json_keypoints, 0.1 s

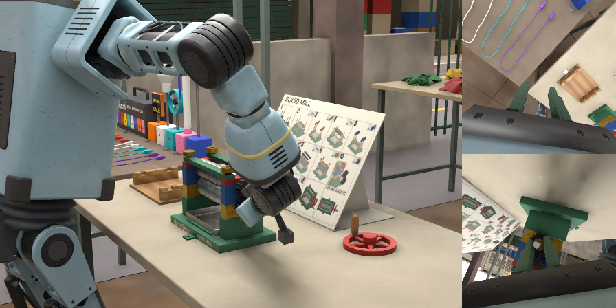R 227 -420 95, 45 78 -44, -84 21 -50, 20. L 400 361 319, 0 0 -100, 26 -96 0, 38. Base. Camera -761 -1410 544, 67 71 -23, 73 -69 -2
{"right": {"points": [173.0, -513.0, 147.0, 244.2, -423.9, 104.7, 210.6, -415.6, 84.6]}, "left": {"points": [400.6, 361.2, 438.8, 407.9, 332.7, 318.9, 392.6, 388.6, 318.7]}, "base": [0.0, 0.0, 0.000]}

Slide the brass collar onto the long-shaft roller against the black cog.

{"right": {"points": [174.1, -514.0, 146.6, 249.8, -425.3, 107.8, 205.1, -414.5, 81.5]}, "left": {"points": [400.3, 361.3, 438.9, 407.7, 332.8, 319.0, 392.4, 388.7, 318.8]}, "base": [0.0, -0.1, 0.000]}
